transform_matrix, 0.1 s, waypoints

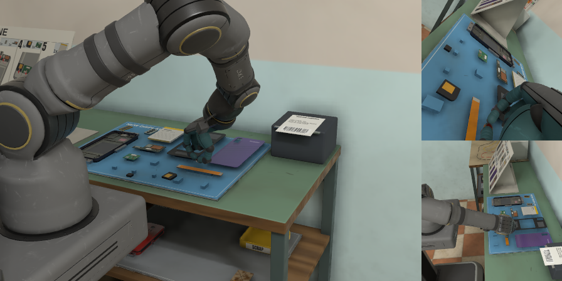R 431 -52 844, 2 4 -100, 40 91 4, 2, tips 15 28 90, 16 48 92, 6 37 54. Base. Camera -429 -538 1278, 82 44 -36, 46 -89 -3
matrix: -0.914 0.405 0.021 0.431 0.405 0.913 0.039 -0.052 -0.004 0.044 -0.999 0.844; gripper: 0.002; thumb: 0.015 0.028 0.090; index: 0.016 0.048 0.092; middle: 0.006 0.037 0.054
base: 0.000 0.000 0.000

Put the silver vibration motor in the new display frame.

matrix: -0.772 0.636 0.014 0.421 0.636 0.772 0.012 0.011 -0.004 0.018 -1.000 0.854; gripper: 0.000; thumb: 0.015 0.031 0.089; index: 0.016 0.045 0.090; middle: 0.006 0.036 0.055
